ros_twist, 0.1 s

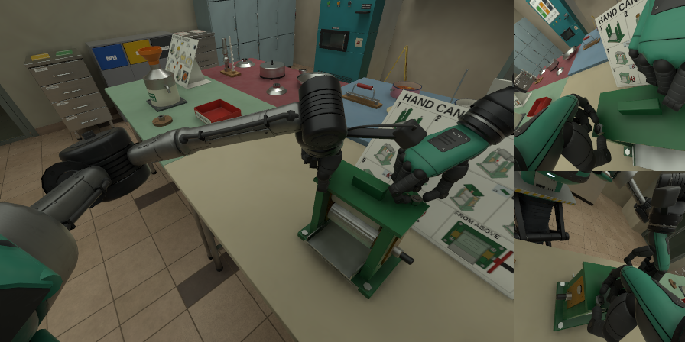R 496 -81 993, -1 0 -100, -52 85 1, 12, tips 18 28 107, 17 67 108, 6 44 74, -10 40 66, -21 39 59. L 494 76 994, 1 -1 -100, -100 -10 -1, 13, tips 17 -27 106, 17 -67 107, 6 -43 74, -10 -40 66, -21 -39 59. Base. Head 26 33. Camera 135 39 1306, 68 36 -64, 43 -90 -5

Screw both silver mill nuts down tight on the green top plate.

right_twist: {linear: {x: 0.000, y: 0.000, z: 0.000}, angular: {x: 0.00, y: 0.00, z: 0.00}}
right_gripper: {position: 0.005}
right_thumb: {thumb_x: 0.000, thumb_y: 0.000, thumb_z: 0.000}
right_index: {index_x: 0.000, index_y: 0.000, index_z: 0.000}
right_middle: {middle_x: 0.000, middle_y: 0.000, middle_z: 0.000}
right_ring: {ring_x: 0.000, ring_y: 0.000, ring_z: 0.000}
right_little: {little_x: 0.000, little_y: 0.000, little_z: 0.000}
left_twist: {linear: {x: -0.005, y: -0.005, z: 0.003}, angular: {x: 0.00, y: 0.00, z: 0.00}}
left_gripper: {position: 0.005}
left_thumb: {thumb_x: 0.000, thumb_y: 0.000, thumb_z: 0.000}
left_index: {index_x: 0.000, index_y: 0.000, index_z: 0.000}
left_middle: {middle_x: 0.000, middle_y: 0.000, middle_z: 0.000}
left_ring: {ring_x: 0.000, ring_y: 0.000, ring_z: 0.000}
left_little: {little_x: 0.000, little_y: 0.000, little_z: 0.000}
cmd_vel: {linear: {x: 0.000, y: 0.000}, angular: {z: 0.00}}
head: {pan: 0.00, tilt: 0.00}
